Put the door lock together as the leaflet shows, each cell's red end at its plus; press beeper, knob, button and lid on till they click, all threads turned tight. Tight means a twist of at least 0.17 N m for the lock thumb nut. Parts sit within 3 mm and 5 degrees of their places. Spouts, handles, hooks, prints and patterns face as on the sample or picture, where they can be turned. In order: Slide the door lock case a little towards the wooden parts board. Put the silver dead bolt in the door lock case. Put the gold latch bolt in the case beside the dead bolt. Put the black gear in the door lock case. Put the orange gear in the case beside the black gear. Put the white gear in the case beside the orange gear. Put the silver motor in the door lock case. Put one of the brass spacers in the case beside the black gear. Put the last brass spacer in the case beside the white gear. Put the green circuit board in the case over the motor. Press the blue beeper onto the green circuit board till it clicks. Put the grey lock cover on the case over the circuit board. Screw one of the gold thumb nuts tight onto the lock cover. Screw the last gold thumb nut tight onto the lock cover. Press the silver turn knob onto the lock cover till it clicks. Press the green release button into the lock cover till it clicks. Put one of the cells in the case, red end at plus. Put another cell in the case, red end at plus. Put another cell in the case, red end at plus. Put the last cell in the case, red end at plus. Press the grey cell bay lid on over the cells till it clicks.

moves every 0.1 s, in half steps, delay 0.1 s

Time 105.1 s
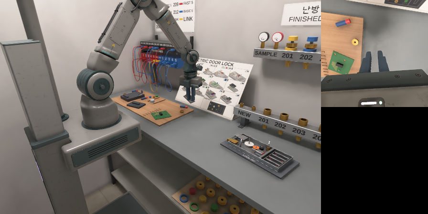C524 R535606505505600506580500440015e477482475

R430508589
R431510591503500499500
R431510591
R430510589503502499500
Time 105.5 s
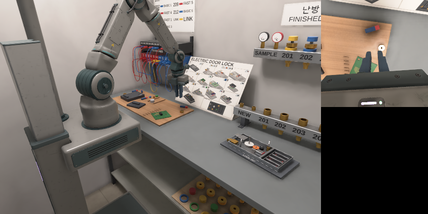C524 R520608524506600508579499439015e469484484

R430512589
R432514589503500499500
R434516590
R434518590503500499500
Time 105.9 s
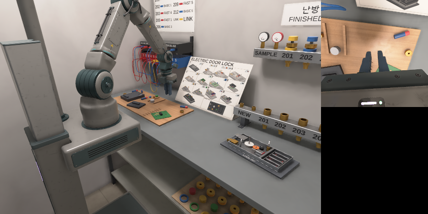C524 R505610543507599509579500439015e461488494

R432520589503502499500
R432522589
R437528587503500499500e456542553
R442534582
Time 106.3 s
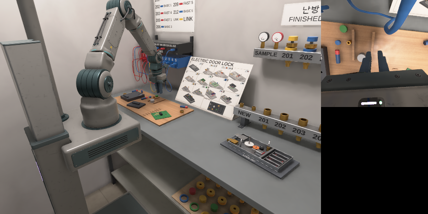C524 R491615562508599510578500438015e452495505

R455534561503500499500
R475530538
R491520516
R498508506
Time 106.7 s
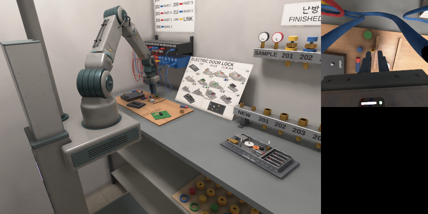C524 R483622574509599511578500438015e448502512

hold
hold
hold
hold
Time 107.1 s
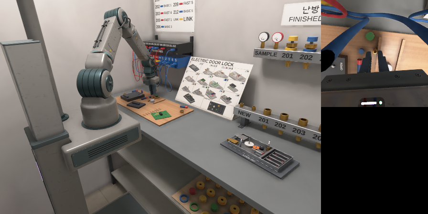C524 R483622574509599511579500438015e448502512

R501506498502500501511
R503512499
R504520501
R503522503
